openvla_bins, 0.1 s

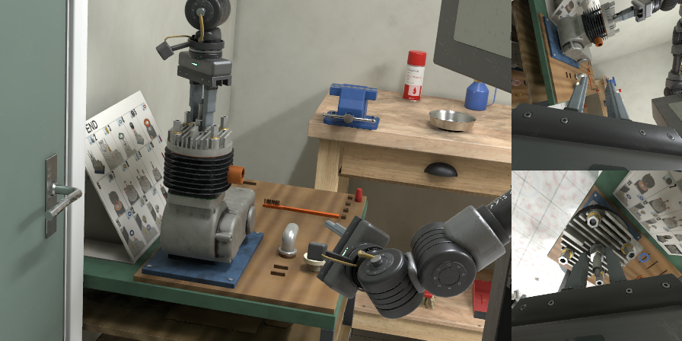R -105 -102 1651, -8 95 31, -65 -28 71, 28. L 112 108 1362, -35 -23 91, 53 -84 0, 30. Base. Camera 1542, 8 -95 -31

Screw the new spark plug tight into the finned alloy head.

128 128 128 131 90 116 66 128 128 128 128 128 128 69 128 128 128
